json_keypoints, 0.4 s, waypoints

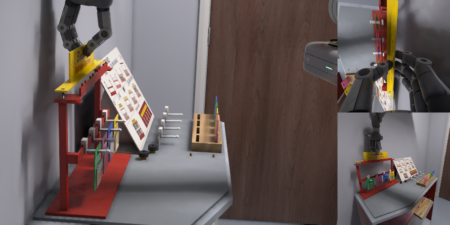R 762 -39 367, 14 -3 -99, 96 -24 15, 0, tips 0 -13 175, 30 8 178, 0 8 178, -30 9 178. Base. Camera 775 1270 564, -17 -95 -27, -99 17 4
{"arm": {"points": [745.1, -35.5, 485.5, 752.8, -37.1, 365.3, 772.0, -41.9, 368.3], "thumb": [0.0, -13.5, 175.1], "index": [30.3, 8.0, 177.7], "middle": [0.0, 8.0, 178.2], "ring": [-30.3, 8.5, 177.7]}, "base": [0.0, 0.0, 0.000]}

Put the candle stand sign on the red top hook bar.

{"arm": {"points": [745.4, -35.3, 482.5, 753.1, -36.9, 362.3, 772.3, -41.8, 365.3], "thumb": [0.0, 3.5, 167.1], "index": [30.3, -0.5, 174.6], "middle": [0.0, -2.5, 174.1], "ring": [-30.3, 0.1, 174.4]}}
